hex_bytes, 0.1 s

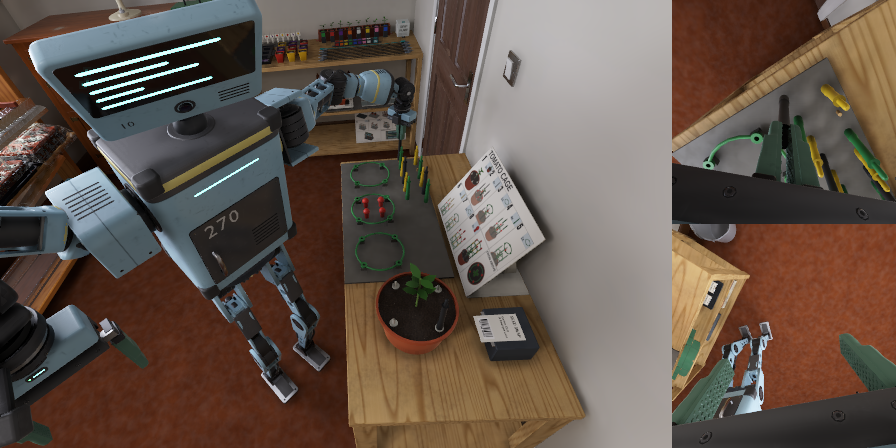R -341 430 147, 0 100 0, -70 0 -72, 110. L 206 829 1298, 0 100 0, 71 0 -70, 7. Base. Camera 973, -6 72 69, 100 9 0

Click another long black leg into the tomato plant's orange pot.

80080080080080080000080E8146F1800800800FEE800800800
